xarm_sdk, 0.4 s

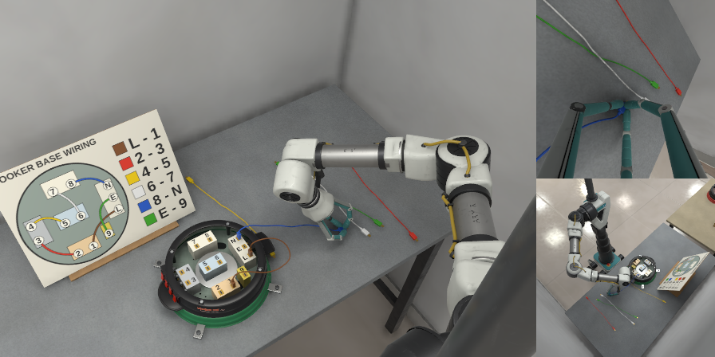R 498 -365 14, -13 -53 -84, -94 -20 27, 5, tips 0 -11 199, 4 1 198, -9 8 199. Base. Camera -43 218 1127, 54 -34 -77, -52 -85 1
arm.set_servo_cartesian([497.7, -365.4, 14.1, 162.2, -28.1, -69.4])
arm.set_gripper_position(25)
arm.move_thumb(0.0, -11.1, 198.6)
arm.move_index(4.0, 1.3, 198.5)
arm.move_middle(-8.6, 7.7, 199.2)
base.move(0.0, 0.0, 0.0)

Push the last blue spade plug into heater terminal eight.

arm.set_servo_cartesian([495.8, -367.5, 14.7, 152.0, -39.3, -65.6])
arm.set_gripper_position(0)
arm.move_thumb(0.0, -6.6, 197.4)
arm.move_index(1.0, -0.7, 197.5)
arm.move_middle(-5.3, 0.3, 197.1)
base.move(0.0, 0.1, 0.0)
